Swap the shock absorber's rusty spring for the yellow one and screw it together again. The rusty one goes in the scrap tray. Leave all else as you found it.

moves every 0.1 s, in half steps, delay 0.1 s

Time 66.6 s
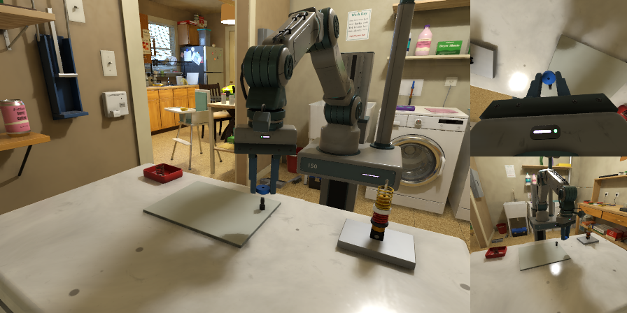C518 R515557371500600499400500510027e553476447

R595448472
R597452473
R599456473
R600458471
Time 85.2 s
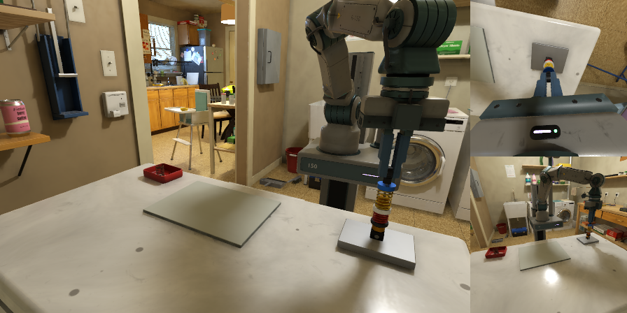C518 R564544358500600500592500462008e560472445

R500502500500616500500
R500502500500616500500
R500502500500616500500
R500502500500618500500
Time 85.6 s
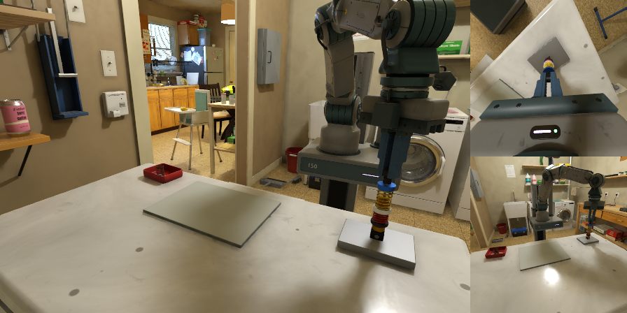C518 R564544358500600500534500406008e565469445

R500502500500618500500
R500502502500616500500
R500502502502616500500
R500502502502616500500
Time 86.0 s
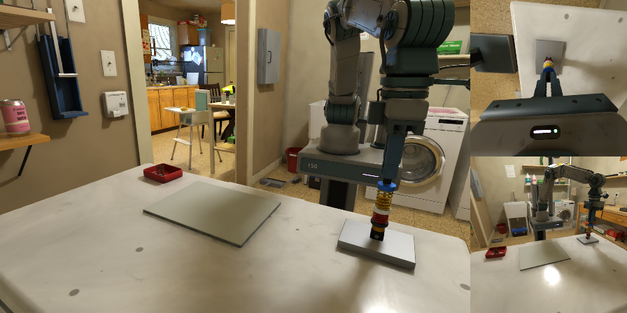C518 R564544358500600499453500412008e571467444

R500502502502616500500
R500502502500618500500
R502502502500618500500
R502502502502616500500
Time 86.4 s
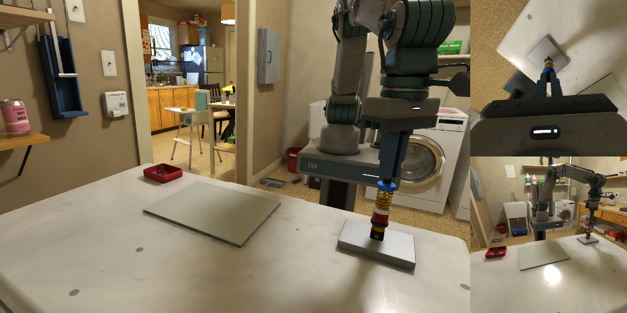C518 R564544358500600499403500476008e576466443

R502502502502616500500
R502500502502616500500
R502500502500616500500
R502500502500616500500
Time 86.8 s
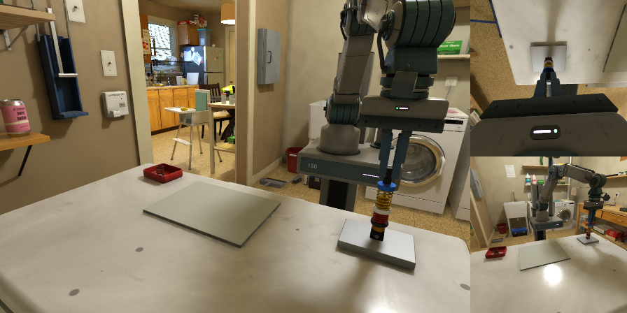C518 R564544358500600500417500555008e582466442

R502502502500618500500
R502502502500618500500
R502500502500616500500
R502500502500616500500
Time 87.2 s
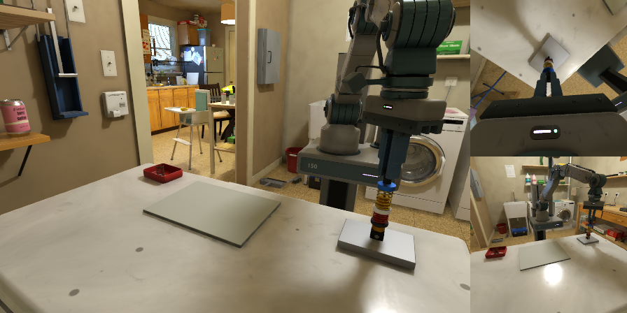C518 R564544358500600499486501599008e587466441

R502500500500616500500
R502500500500616500500e517504493
R502500500500616500500
R502500500500616500500
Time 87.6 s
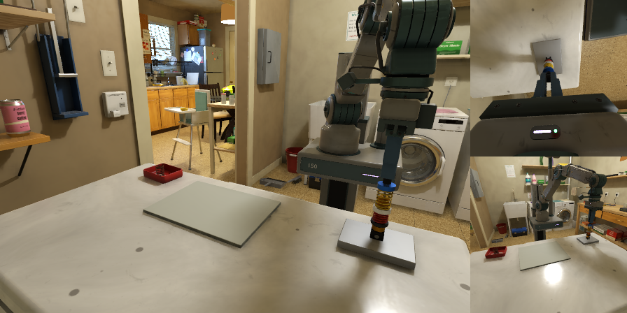C518 R564544358500600500563500577008e592466439

R502500500500606500500
R502500500500590500500
R500500500500568500500
R500500500500548500518
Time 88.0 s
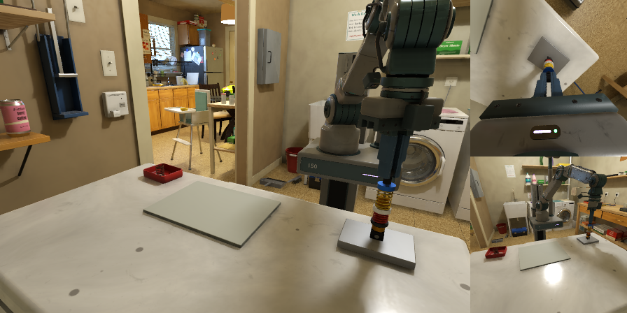C518 R564544358500600500599500513008e596467438

R500500500500526500500
hold
hold
R500500500500494500500
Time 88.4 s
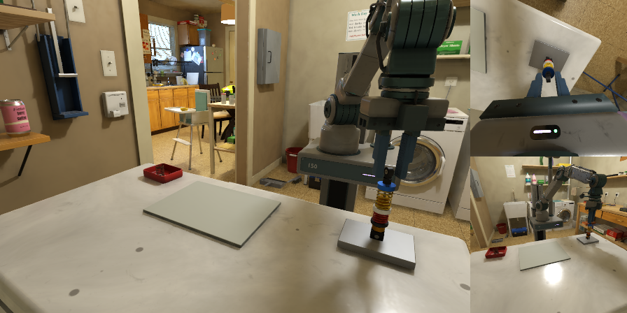C518 R565544358500600500600500490026e597468437

R500500500500458500500
R500500500500414500500
R498500502500388500500
R500500502500384500500
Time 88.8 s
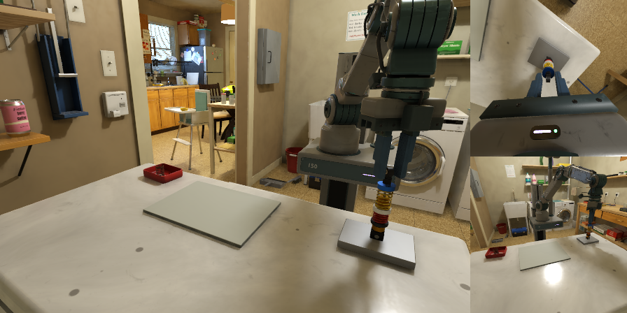C518 R565544358500600500598500520026e595467438

R500500500500384500500
R500500500500382500500
R500500500500382500500
R500498500502382500500
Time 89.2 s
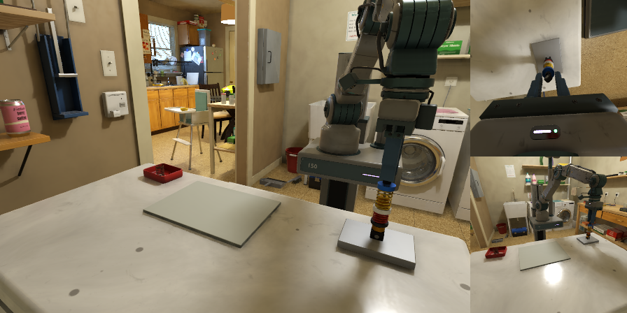C518 R564545358500600500551500586026e590466440

R500498500502384500500
R500500500500384498500
R500500502500384498500
R500500502500382500500
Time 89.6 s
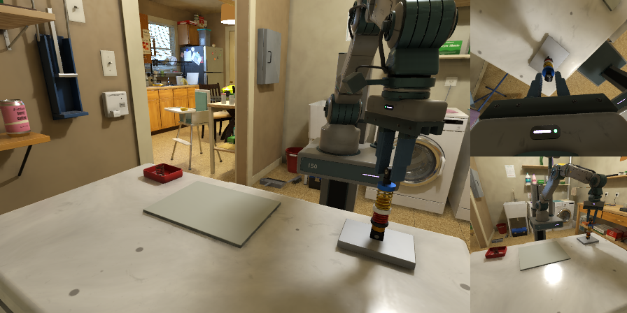C518 R565544358500600500470500595026e585466441

R500500500500382500500
R500500500500384500500
R498500500500384500500
R500500500500382500500
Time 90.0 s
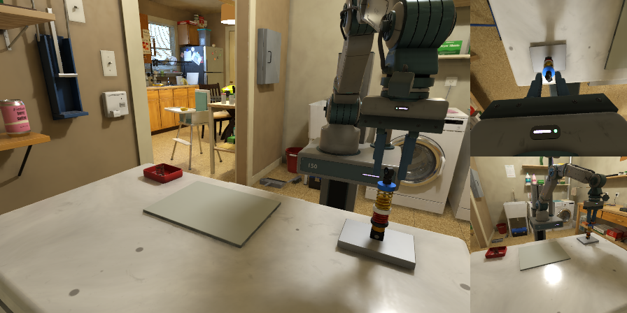C518 R564544358500600500409500542026e580466442

R500500500502382500500
R500500500502384500500
R500500500500384500500
R500500500500382500500
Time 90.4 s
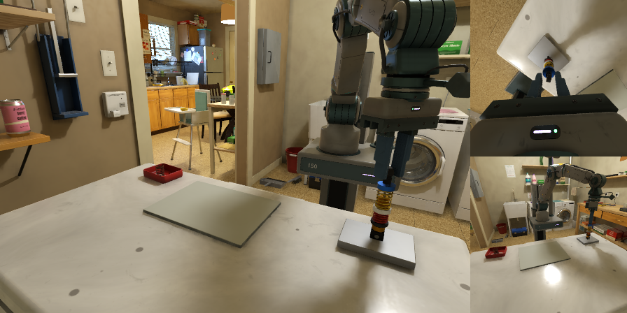C518 R564544358500600500408500460026e575467443

R500500502500382500500
R500500500500384500500
R500500500500384500500
R500500500502384500500
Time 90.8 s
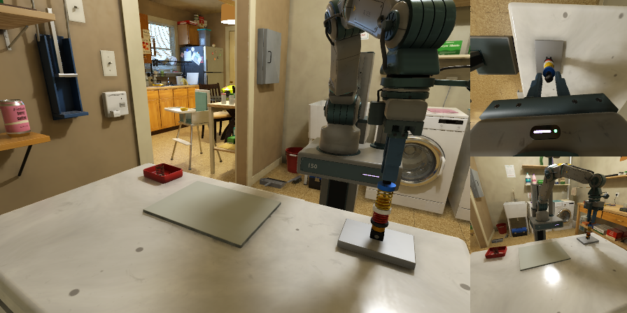C518 R564544358500600500468500405026e570468444

R500500500502382500500
R500500500500382500500
R500498500500384498500
R500500500500384498500e465516503
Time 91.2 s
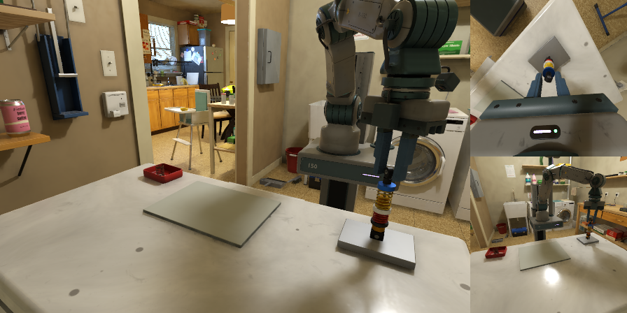C518 R564544358499600500549500413026e565470445

R500500500500384500500
R498500502500388500500
R500500500500424500500
R500500498500468500500
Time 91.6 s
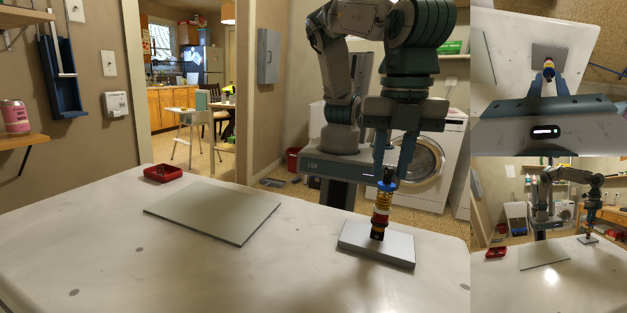C518 R564544358500600500597500477026e559473445

hold
hold
R500500502500502500474
hold
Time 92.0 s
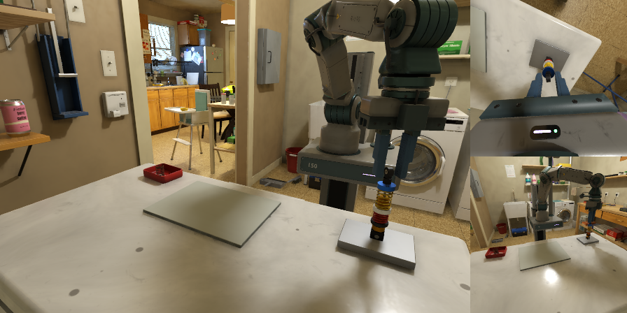C518 R564544358500600500600500491026e558473445

R500500500
hold
R500500498500504500500
R500500500500542500500
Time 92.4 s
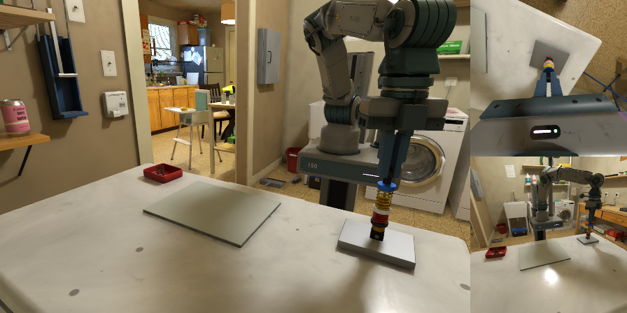C518 R564544358500600500600500490008e558473445

R500502500500586500500
R500502500500610500500
R500502500500616500500
R500502500500618500500
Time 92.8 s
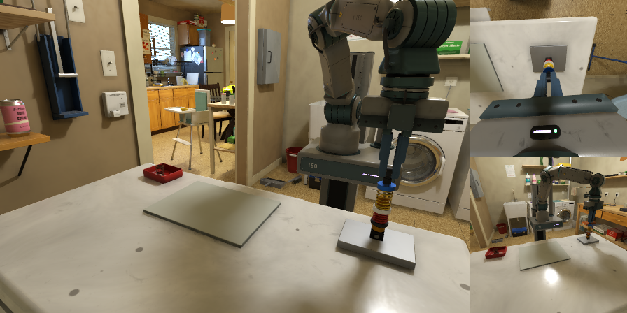C518 R564544358500600500583500444008e561471445

R500502500500618502500
R500502500500616502500
R500502500500616500500
R500502500500616500500
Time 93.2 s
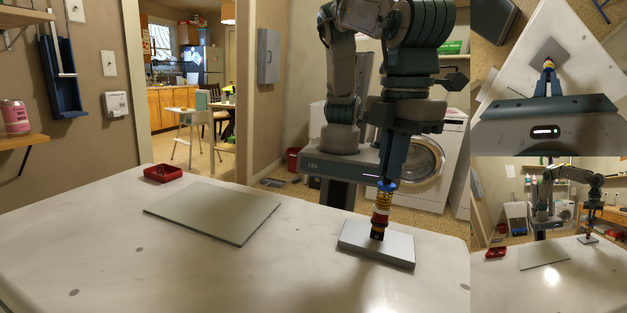C518 R564544358500600500514500401008e567469445

R500502502500616500500
R500502502500618500500
R500502502500618500500
R500502502500616500500
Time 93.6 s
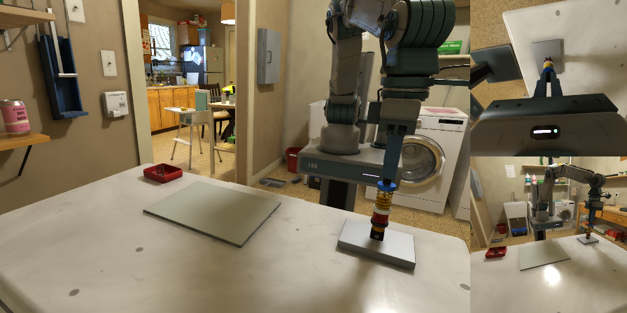C518 R564544358500600499436500423008e572467444

R500502502502616500500
R500502502502616500500
R502502502502616500500
R502502502500618500500
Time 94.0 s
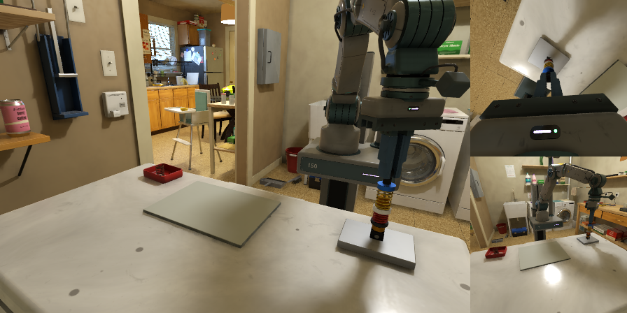C518 R564544358500600500400500496008e578466443

R502502502500618500500
R502502502500616500500
R502502502500616500500
R502502502500616500500
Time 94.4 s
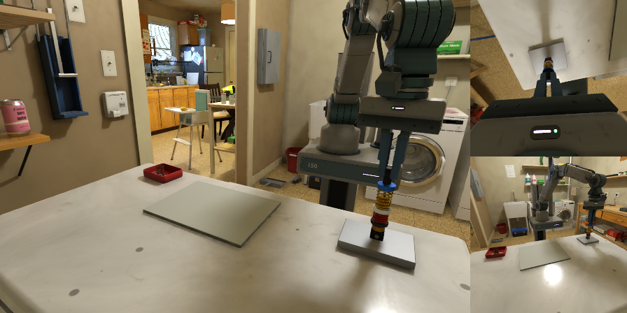C518 R564544358500600500430500572008e583465442

R502502502500616500500
R502502502500616500500e517502495
R502502502500618500500
R502502500500618500500
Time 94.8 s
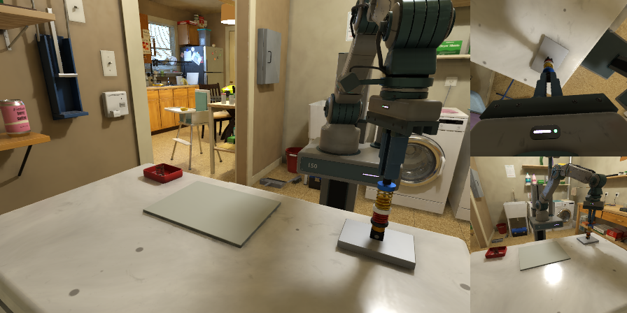C518 R564544358500600500506500600008e588466440

R502502500500616500500
R502502500500616500500
R502502500500616500500
R502500500500606500500
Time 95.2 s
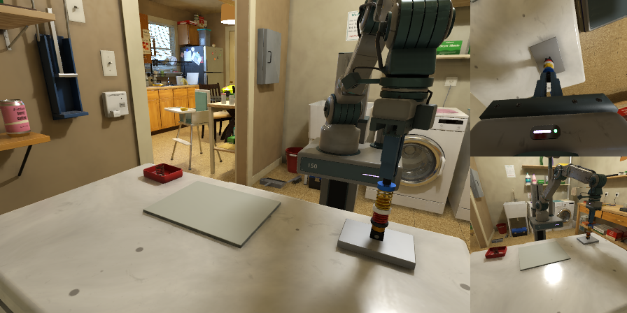C518 R564544358500600500578500562008e592466439

R502500500500590500500
R502500500500568500500
R500500500500546500518
R500500500500524500500
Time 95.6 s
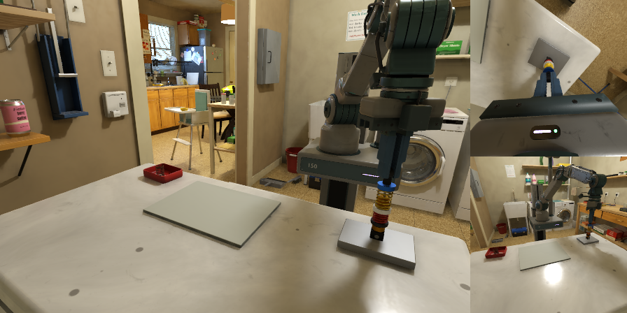C518 R564544358500600500600500502008e596467438

R500500500500510500500
hold
R500500500500494500500
R500500500500456500500
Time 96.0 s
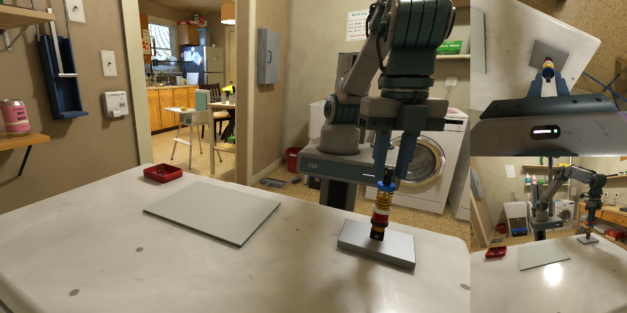C518 R565544358500600500600500490026e597468437

R498500500500414500500
R498500502500390500500
R500500500500384500500
R500500500500382500500
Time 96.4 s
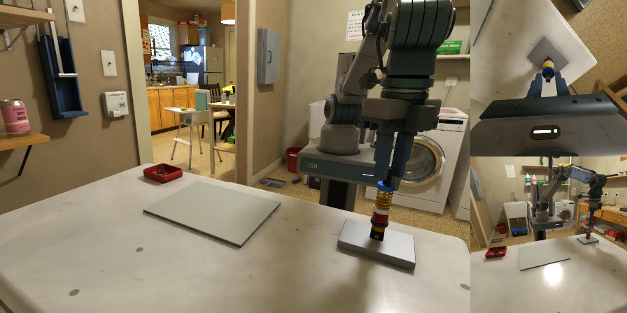C518 R564545358500600500592500540026e594467438

R500500500500382500500
R500500500500384500500
R500498500500384500500
R498498500500382500500
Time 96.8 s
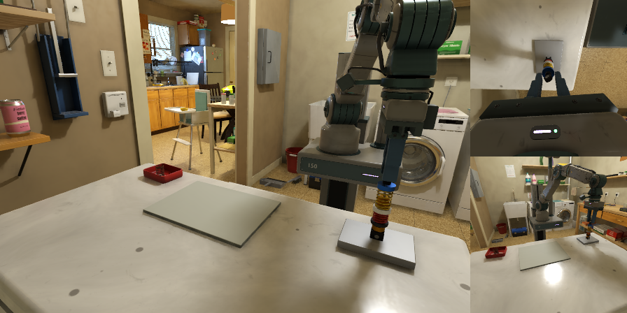C518 R565545358500600500532500595026e589466440

R500500500500382500500
R500500500502384500500
R500500502502384500500
R500500502500384498500
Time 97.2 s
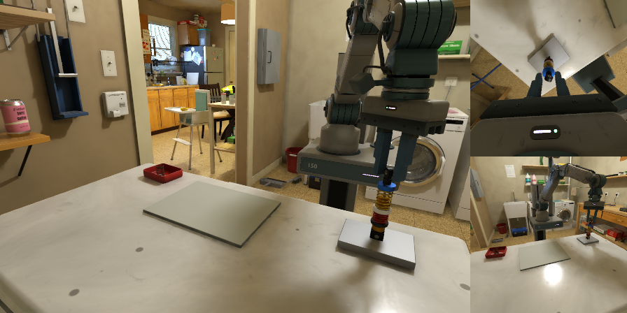C518 R564545358499600500451500587026e584466441

R500500500500382498500
R500500500500382500500
R500500500500382500500
R500498500500384500500
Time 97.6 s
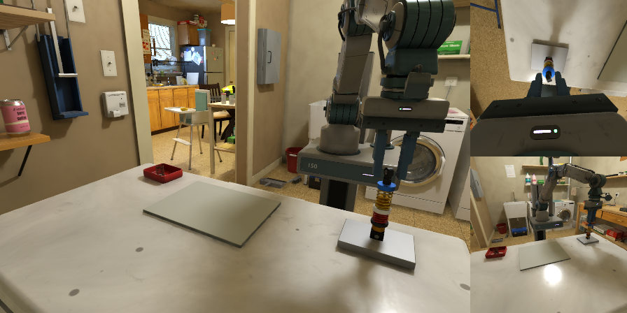C518 R564545358500600500402500521026e579466443

R500500500500384500500
R500502500500384500500
R500500500502382500500
R500500500502382500500
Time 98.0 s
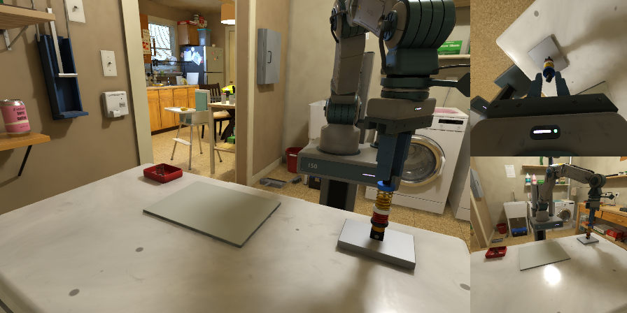C518 R564545358500600500418500442026e574467444

R500500500500384500500
R500500502500384500500
R500500502500384500500
R500500500500382500500
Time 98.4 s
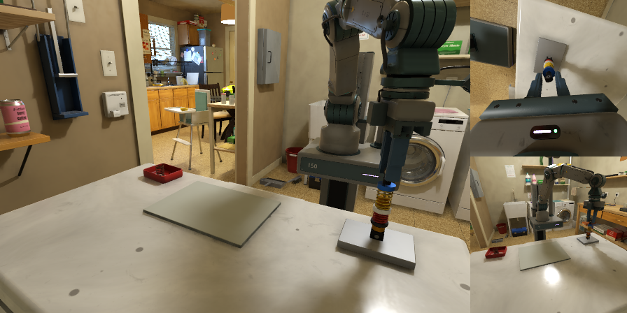C518 R564544358500600500489500401026e569468444

R500500500500382500500
R500498500500384500500
R500500500500384498500e465518501
R500500500500384498500
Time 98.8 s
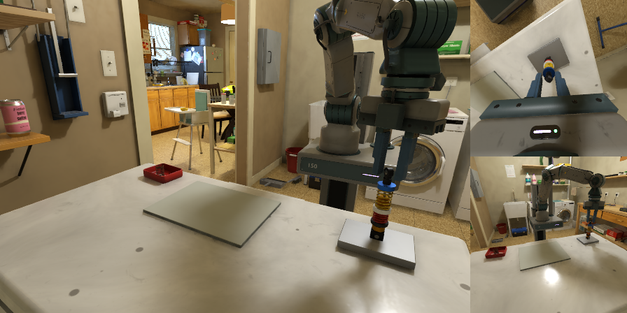C518 R564544358499600500566500425026e563470445

R498500500500388500500
R500500500500424500500
R500500500500468500500
hold
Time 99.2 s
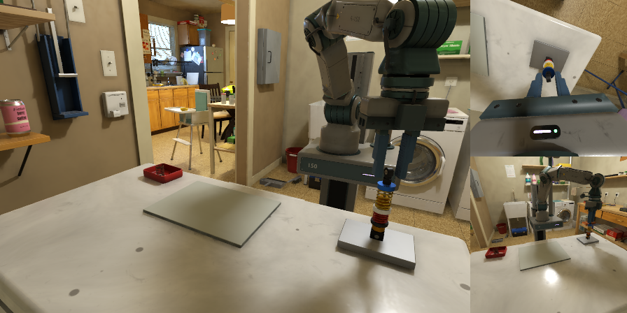C518 R564544358500600500599500488026e558473445

hold
R502500500500502500474
hold
R500500500500500500500
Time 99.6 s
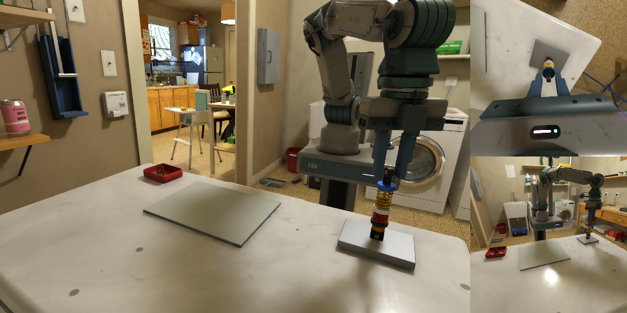C518 R564545358500600500600500491015e558473445

hold
R500500500500504500500
R500500500500542500500
R500500500500586500500
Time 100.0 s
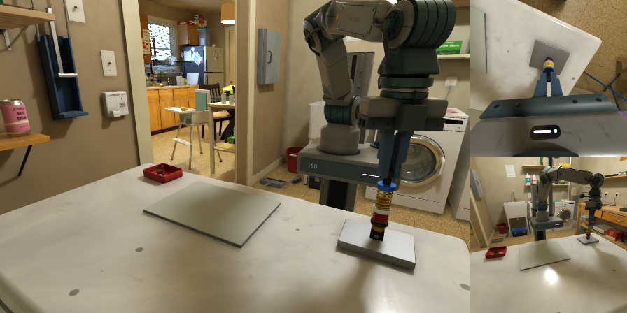C518 R564545358500600500599500487008e558473445

R500502500500610500500
R500502500500616500500
R500502500500618500500
R500502500500618500500
